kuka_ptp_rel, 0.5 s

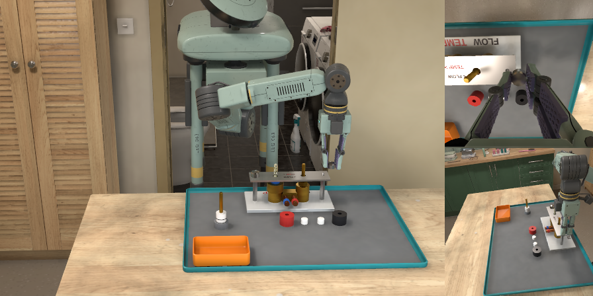R joints 21 116 -73 94 -62 103 -98, 623 253 138, 0 0 -100, 3 100 0, 22. Torso joints 579. Base. Camera 2307 -104 879, -92 2 -38, 3 100 0

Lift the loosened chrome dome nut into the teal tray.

PTP_REL {A1 -4.06, A2 -0.92, A3 -2.90, A4 -0.74, A5 -1.77, A6 -1.92, A7 58.16}
GRIP(0.0)
